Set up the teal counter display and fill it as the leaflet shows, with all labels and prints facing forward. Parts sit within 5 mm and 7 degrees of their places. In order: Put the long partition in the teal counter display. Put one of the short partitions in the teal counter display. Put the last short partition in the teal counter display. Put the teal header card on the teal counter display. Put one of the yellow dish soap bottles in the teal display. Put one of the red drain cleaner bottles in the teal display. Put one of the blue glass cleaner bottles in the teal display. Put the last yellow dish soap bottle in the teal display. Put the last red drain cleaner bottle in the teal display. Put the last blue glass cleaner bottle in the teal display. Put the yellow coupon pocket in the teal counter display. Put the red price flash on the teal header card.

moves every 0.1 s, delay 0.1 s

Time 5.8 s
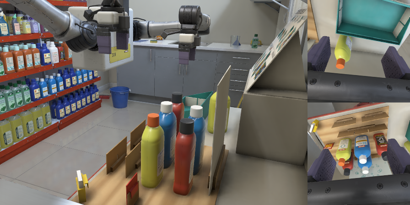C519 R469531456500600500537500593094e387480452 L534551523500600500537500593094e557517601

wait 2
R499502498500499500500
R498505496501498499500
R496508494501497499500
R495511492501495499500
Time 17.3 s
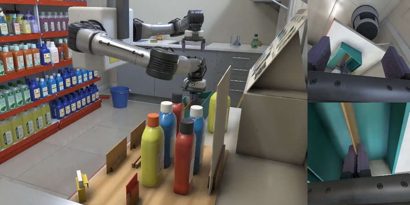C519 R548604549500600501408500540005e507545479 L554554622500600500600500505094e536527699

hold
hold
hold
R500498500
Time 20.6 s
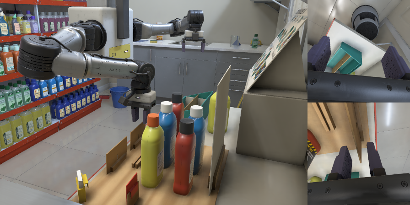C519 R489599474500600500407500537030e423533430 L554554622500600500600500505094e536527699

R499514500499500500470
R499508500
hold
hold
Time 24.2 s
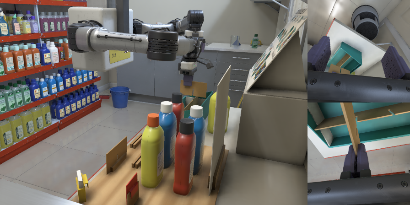C519 R540583549500600500460500408002e506529475 L554554622500600500600500505094e536527699

R502505499
R503505498
R502505499
R500505500
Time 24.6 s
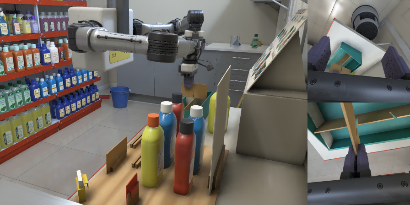C519 R541585549501600500460500408002e506530475 L554554622500600500600500505094e536527699

R499505500
R499505500
R500505500
R500505501
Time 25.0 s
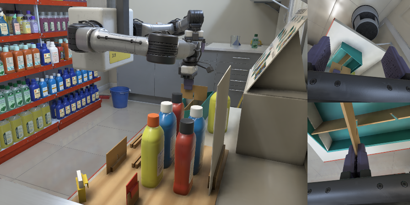C519 R541587549501600500460500408002e506532475 L554554622500600500600500505094e536527699

R500506501
R500506500
R500505499
R500505499
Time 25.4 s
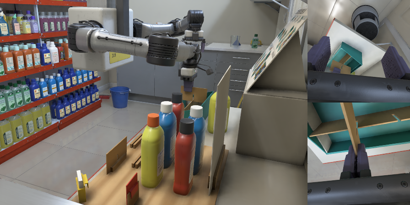C519 R541590549501600500460500408002e506533476 L554554622500600500600500505094e536527699

R500505500
R500505500
R500506500
R500506500
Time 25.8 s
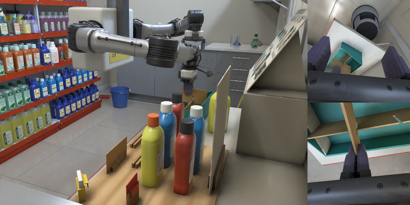C519 R541592549501600500460500408002e506535476 L554553622500600500600500505094e536527699

R500505500
R500505500
R500505500
R500505500
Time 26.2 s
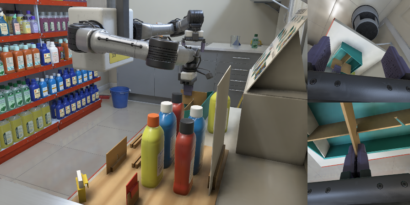C519 R541595549501600500460500408002e506536476 L554554622500600500600500505094e536527699

R500505500
R500506500
R500506500
R500505500
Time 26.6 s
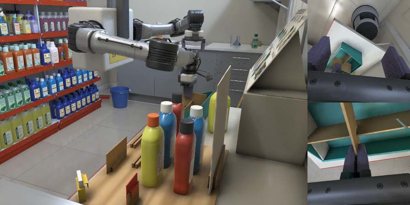C519 R541597549501600500460500408002e506537476 L554554622500600500600500505094e536527699

hold
hold
hold
R500508500
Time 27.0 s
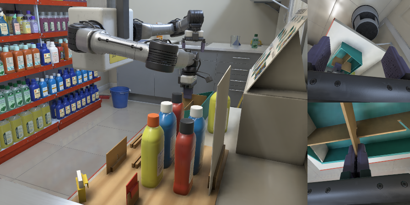C519 R541598549501600500460500408002e506538476 L554554622500600500600500505094e536527699

R500516500e501506504
R500515501
R501509500
R500507500
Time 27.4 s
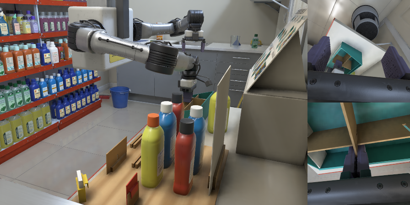C519 R541604549501600500460500408002e506540477 L554554622500600500600500505094e536526699

R499505500500500500520 L500500500
R500503500
hold
hold
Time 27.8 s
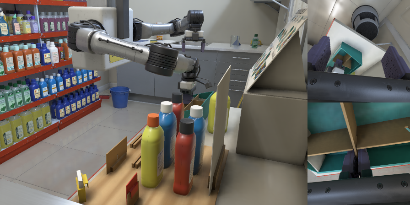C519 R541605549501600500460500408014e506541477 L554554622500600500600500505094e536527699

hold
hold
R500497500
R500487500
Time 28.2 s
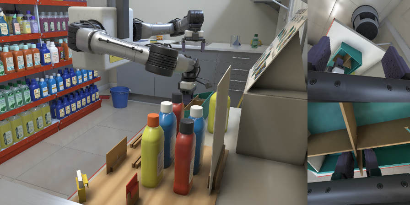C519 R541605549501600500460500408022e506541477 L554554622500600500600500505094e536527699

R499477498500501500508
R493472488500504500500
R486474475500508500500
R478481461500513500500
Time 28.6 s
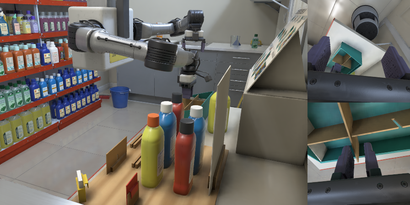C519 R538594544501600500454500411025e503535471 L554553622500600500600500505094e536526699

R472488452500517501500
R469491448500519501500e459491455
R469492447500519501500e454489456
R470492447500519501500
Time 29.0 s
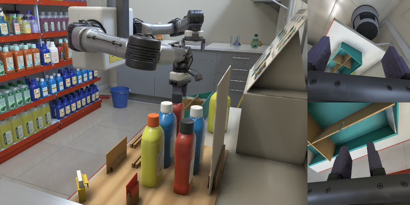C519 R525589522501600500432500426030e486531452 L554554622500600500600500505094e536527699

R469492447500519501500
R469491447500519500500
R470492447500519500500
R470493447500519501500
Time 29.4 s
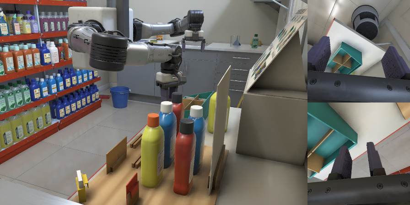C519 R512585499501600500414501449030e460529436 L554554622500600500600500505094e536527699

R470494448499518501500
R470499448499518500500e436496486
R470505448500519500500e437498492
R469508447500519501500
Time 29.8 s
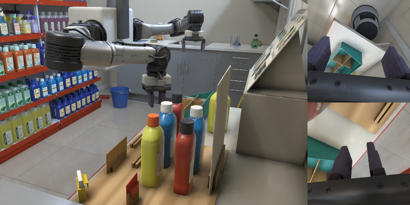C519 R499585476501600500403501475030e432528430 L554554622500600500600500505094e536527699

R469509447500519501500
R470509448500519500500
R470508447500519500500
R470508447499518500500
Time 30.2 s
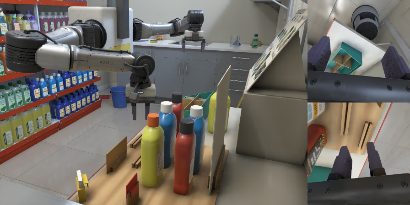C519 R486588453500600500400500503030e408529432 L554554622500600500600500505094e536526699

R470508448499518500500
R471507450500518500500
R473506454500517500500
R480505464499512500500
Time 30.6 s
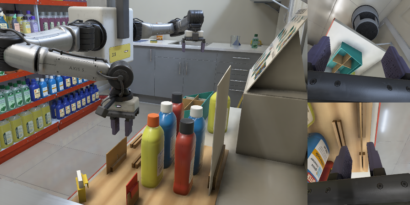C519 R473592432500600500404500529030e393528436 L554554622500600500600500505094e536526699

R486504476500508500500
R494502489500504500500
hold
hold
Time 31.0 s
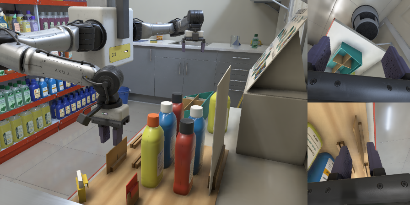C519 R469593425500600500407500537030e390528437 L554554622500600500600500505094e536526699

hold
R500500500
R500504500
R500510500
R500516500
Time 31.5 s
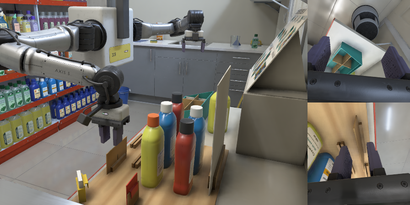C519 R469594425500600500407500536030e391528437 L554554622500600500600500505094e536526699

R500519500500501500500
R500519500
R500517500
R500512500499500500470
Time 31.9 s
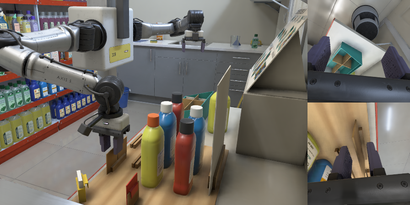C519 R469602425500600500407500537030e393529436 L554554622500600500600500505094e536526699

hold
R500501500500500500500
hold
hold
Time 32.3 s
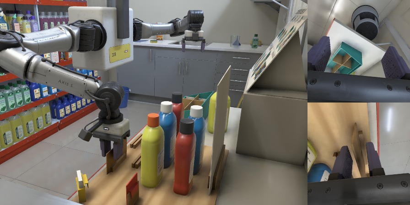C519 R469604425500600500407500537019e394529436 L554554622500600500600500505094e536526699

hold
hold
hold
R500495501
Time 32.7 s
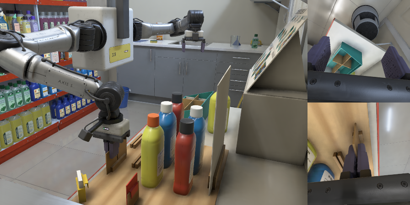C519 R469604425500600500407500537002e394529436 L554554622500600500600500505094e536526699

R500486501
R505481508500503500500
R512484520500509500500
R521487533500514500500
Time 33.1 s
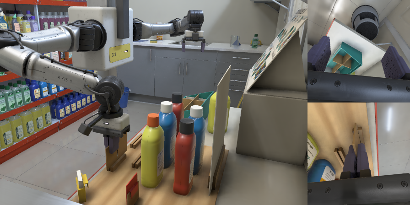C519 R471598428500600499409500541002e393528436 L554554622500600500600500505094e536526699

R527487543501518500500
R529486548501521500500
R529486550500522500500e535501490
R529487550500522500500e541499491
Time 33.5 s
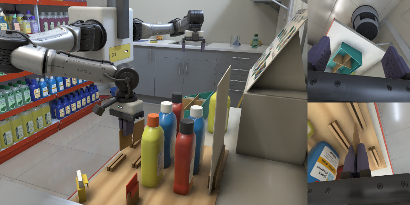C519 R482592447500600500423500564002e405529432 L554554622500600500600500505094e536526699

R530486550501522500500e546497492
R530486550501522500500e550496494
R530486549500522500500
R529487549500522500500
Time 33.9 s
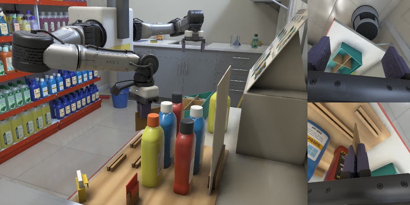C519 R495586468500600499448500586002e427528430 L554554622500600500600500505094e536527699

R530486550501522500500
R530486550501522500500
R530486550501522500500
R529488550501522499500e559493519
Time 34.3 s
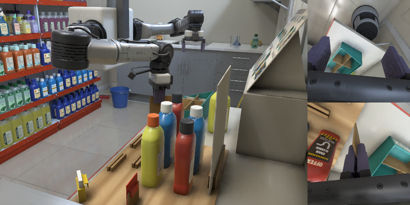C519 R508580490499600500479500598002e453527434 L554554622500600500600500505094e536527699

R530490550500522499500e559493523
R530494550500522500500e557495527
R530499551501522500500e555500532
R529503550500522500500e552502536
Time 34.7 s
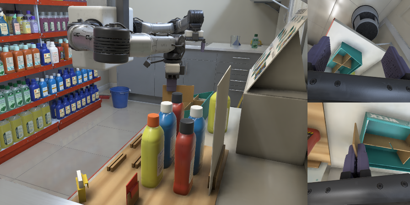C519 R521577512500600500512500599002e478525446 L554554622500600500600500505094e536526699

R527506546500521500500e544503534
R522510537500516499500
R514512524501510499500
R507511511501506500500
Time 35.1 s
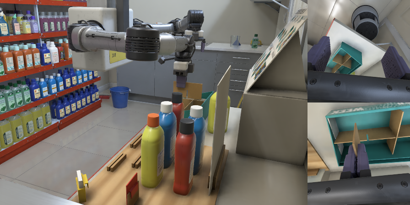C519 R531580530500600500538500593002e494527459 L554553622500600500600500505094e536527699

R502505503
hold
hold
hold
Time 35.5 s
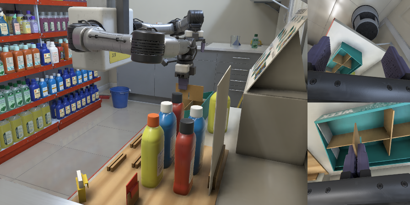C519 R532582532500600500541500591002e494528460 L554554622500600500600500505094e536527699

R500501500
R500503500
R500505500499499500500
R500506500
R501505499
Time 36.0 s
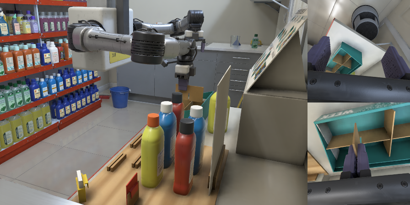C519 R532583532500600500540501592002e495529460 L554554622500600500600500505094e536527699

R502504499
R502504499
R501505499
R500505500
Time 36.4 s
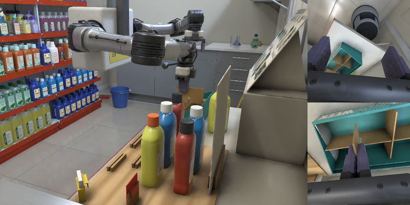C519 R533585531500600500540501592002e495530460 L554554622500600500600500505094e536527699

R500505500
R500506500
R500506500
R500505500
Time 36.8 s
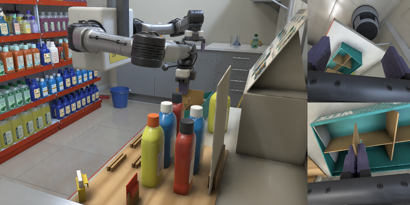C519 R533588531500600499540501592002e495532460 L554554622500600500600500505094e536527699

R500505500
R500505500
R500506500
R500506500
